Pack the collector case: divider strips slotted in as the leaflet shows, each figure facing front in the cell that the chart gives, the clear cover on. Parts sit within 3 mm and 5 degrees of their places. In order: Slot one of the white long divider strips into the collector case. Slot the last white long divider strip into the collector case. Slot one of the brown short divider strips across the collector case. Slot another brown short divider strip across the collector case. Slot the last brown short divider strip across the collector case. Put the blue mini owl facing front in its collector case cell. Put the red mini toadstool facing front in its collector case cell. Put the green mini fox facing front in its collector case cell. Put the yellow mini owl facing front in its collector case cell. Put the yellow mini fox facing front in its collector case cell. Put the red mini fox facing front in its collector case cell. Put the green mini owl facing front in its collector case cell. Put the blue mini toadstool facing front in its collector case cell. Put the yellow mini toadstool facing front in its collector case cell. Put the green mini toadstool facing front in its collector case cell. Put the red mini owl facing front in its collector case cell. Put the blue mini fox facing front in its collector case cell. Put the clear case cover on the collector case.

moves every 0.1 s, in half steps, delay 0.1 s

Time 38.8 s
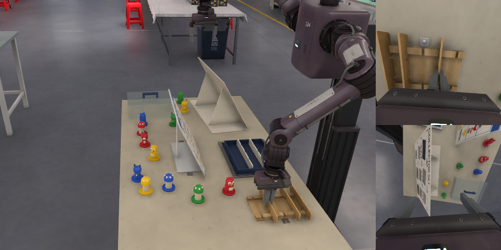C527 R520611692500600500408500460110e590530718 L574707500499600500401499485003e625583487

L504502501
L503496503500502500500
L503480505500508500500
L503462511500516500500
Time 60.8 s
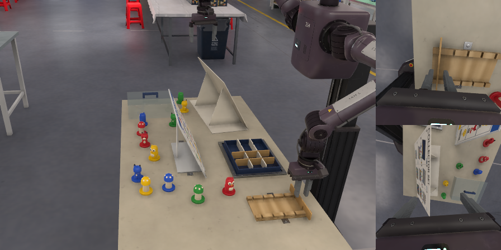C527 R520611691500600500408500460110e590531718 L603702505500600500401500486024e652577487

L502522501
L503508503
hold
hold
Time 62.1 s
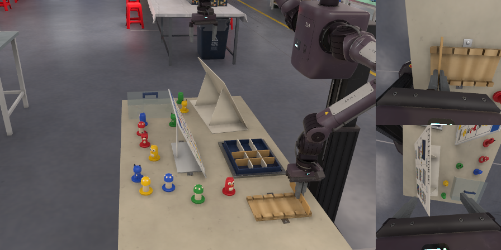C527 R520611691500600500408500460110e590530718 L602701506500600500400500492003e650578486

L446462563500540500500
L432474582500546500500
L429482598500550500500
L433486607500552500500
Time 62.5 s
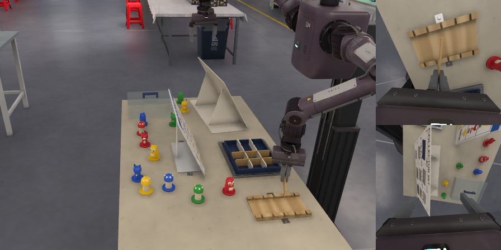C527 R520611691500600500408500461110e590530718 L589694521500600500403500524003e641580486

L441486616500552500500
L453486624500552500500
L465488625499552502500e374522553
L475488628499552502500e377518564
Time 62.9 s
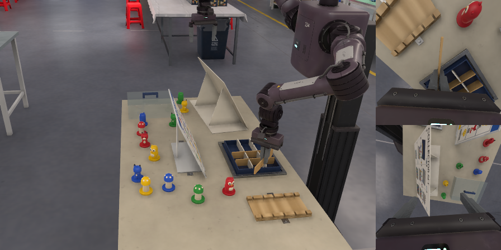C527 R520611691500600500408500460110e590530718 L576691548500600500421500561003e614586491

L483488630500550500500e383520578
L486488631502550501500e394522592
L492492627502548501500e407518598
L495500617500546500500e418514601
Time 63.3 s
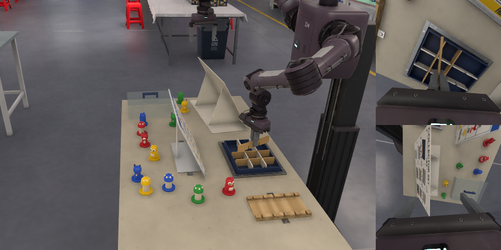C527 R520611692500600500408500460110e590530718 L572689577500600500450500587003e588590507

L495512594500542500500
L498524570502538501500
L500530544502528501500
L500528521502518501500
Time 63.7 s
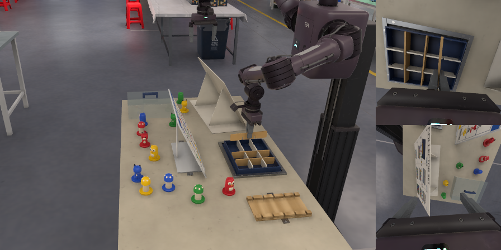C527 R520611692500600500408500460110e590530718 L570693596500600500479500598003e575594527

L501520504500508500500
L502510499500502500500
L502502499
hold
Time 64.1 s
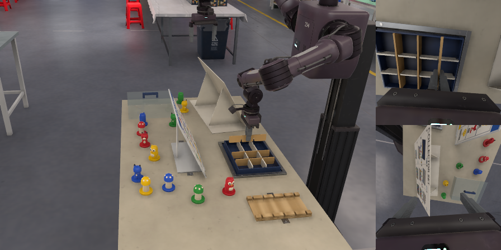C527 R520611692500600500408500460110e590530718 L570697598500600500485500599003e574597531

hold
hold
hold
L503500497
hold
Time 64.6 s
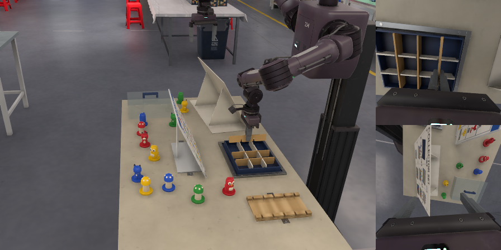C527 R520611692500600500408500460110e590530718 L570697598500600500485500599003e574597530

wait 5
L501500496
L501504496
L502512499499502502500
L502520499
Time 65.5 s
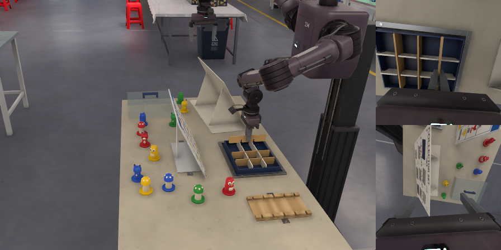C527 R520611692500600500408500460110e590530718 L570697597500600500485500599003e574597530

L502524499
L502526499
L502526499
L502526499
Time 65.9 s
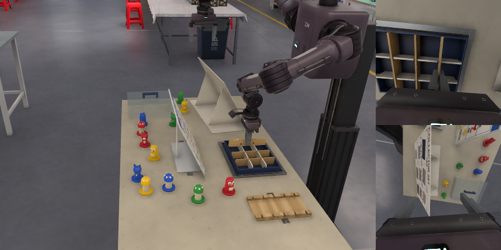C527 R520611692500600500408500460110e590530718 L570703597500600500486500599003e574600531

L502522499
L501518498
L502512499
hold
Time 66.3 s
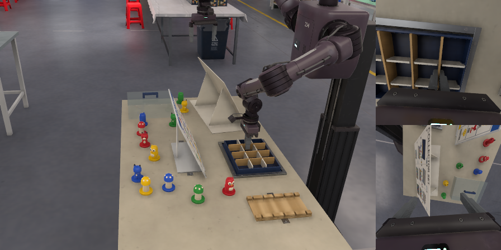C527 R520611692500600500408500460110e590530718 L570708597500600500486500599003e575603532

L502502499
hold
hold
L502498499
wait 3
L501500498500500500517
hold
hold
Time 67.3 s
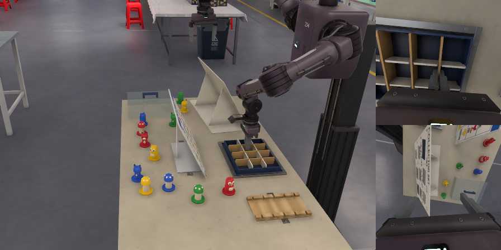C527 R520611692500600500408500460110e590530718 L570708597500600500486500599003e575603533

hold
L502498499
hold
hold
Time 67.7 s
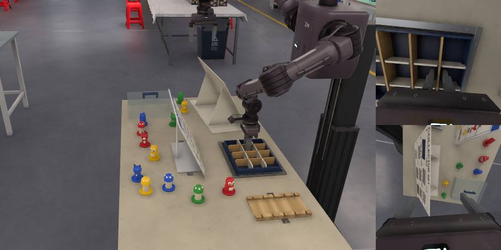C527 R520611692500600500408500460110e590530718 L570708597500600500486500599020e575603533

R503502497500502500500 L502496499
R500512494500506500500 L503488497
R495530490500514500500 L501472496
R487552486500524500500 L499454489
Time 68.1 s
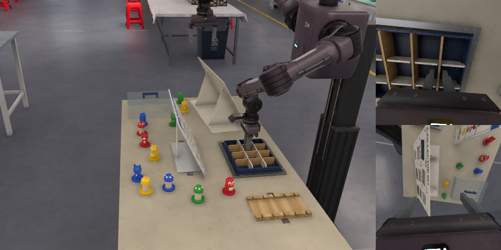C527 R520613691500600500407500464110e590531718 L570706597500600500486500599020e575602532

R481576480500534500500 L498436479
R474594474501542502500e445556494 L492422462
R471606471501550502500e439576495 L488416440
R469614470500554500500e437582486 L487416425
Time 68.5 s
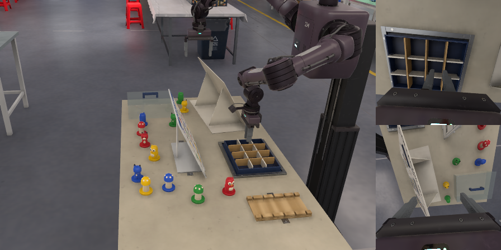C527 R514632687500600500400500491110e581539718 L569691591499600500486500599020e576595525

R470616468500554500500e440586478 L484422412e546434422
R470616468499552502500 L483424403e554424424
R471618471499552502500e450588464 L481424401e566428432
R471612471501552502500e456590458 L481424403e565434442
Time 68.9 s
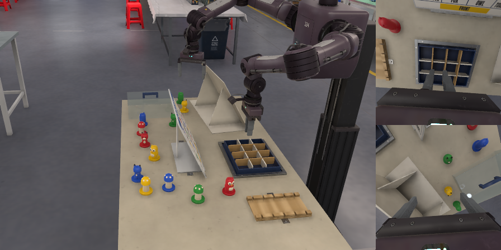C527 R507658680501600500405501532110e569557714 L564673571499600500486500599020e586580508

R474602474499548502500 L481424403501500498500e571446450
R477584479499538502500 L483426403e573450457
R484562485499528502500 L483426403e567450470
R489540488499520502460 L481424403e561462476
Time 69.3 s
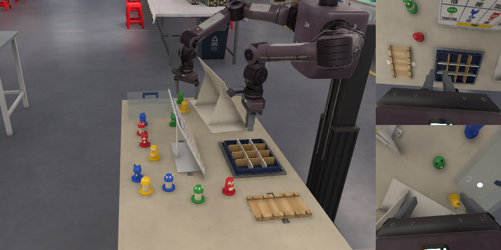C527 R501680675501600500421501562110e561574705 L560657549500600501486499599020e603567496

R495518494499510502460 L481424403e553476482
R501506498499504502460 L480426405e543476490
L480432411e530472496
R501500502500500500460 L484446420e518466503
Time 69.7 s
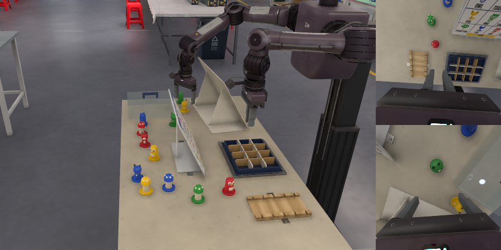C527 R500684673500600500426500567093e560578702 L555640527500600501486499599020e617560491

R501498502500498500470 L488466434e509470505
L489484451e501482504
R502498501500500500500 L494502469e495496503
L498510485e493498502
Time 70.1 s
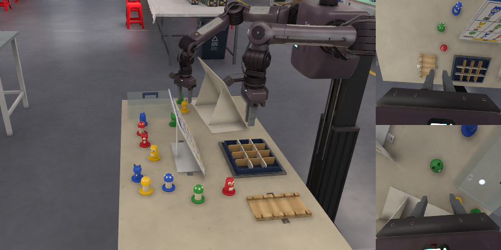C527 R500684674500600500426500567056e559578702 L552634514500600501486499599020e622555491

L501508496
L502502501
R503500503
hold
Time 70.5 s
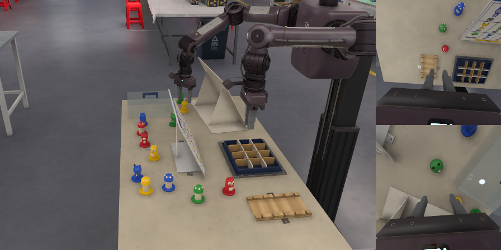C527 R499684673500600500426500567056e559578701 L552636512500600501486499599020e621556491

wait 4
L503498505
hold
L503498505
hold
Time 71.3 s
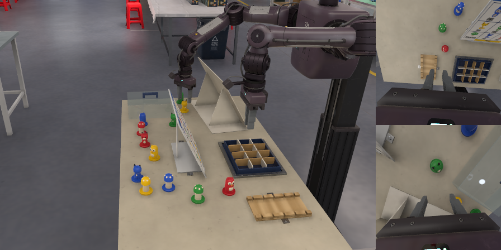C527 R499684674500600500426500567056e559578701 L552636513500600501486499599020e621556491

hold
hold
B504498504
B512494514
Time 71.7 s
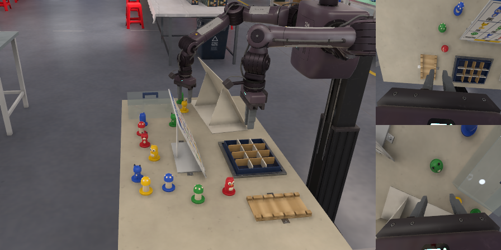C527 R499684673500600500426500567056e559578701 L552636513500600501486499599020e621556491

B521490525
B529486534
B536483541
B540481546
